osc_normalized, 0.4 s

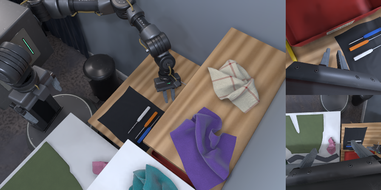R 438 -128 1208, 0 0 -100, 0 100 0, 110. L 727 216 866, 31 -31 -90, -75 -66 -4, 22. Base. Camera 858 -269 1842, -23 41 -88, 90 44 -3

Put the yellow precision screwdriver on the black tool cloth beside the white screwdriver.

[0.000, 0.000, 0.000, 0.000, 0.000, 0.000, -1.00, 0.059, 0.297, 0.024, -0.055, -0.038, 0.417, 0.54, 0.000, 0.000, 0.000]
